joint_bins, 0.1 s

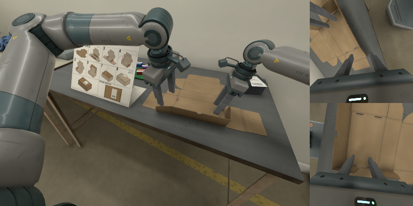R joints 96 28 -87 89 -79 86 -29, 655 -78 47, 0 21 -98, 100 0 0, 55. L joints 112 38 -89 123 -85 88 -25, 544 135 132, 31 -6 -95, -89 33 -31, 64. Torso joints 501. Base. Head 20 39. Camera 136 30 438, 73 27 -63, 35 -94 0

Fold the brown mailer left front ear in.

126 129 127 129 126 126 128 184 126 130 125 141 120 129 156 127 128 128 128 128 128 128
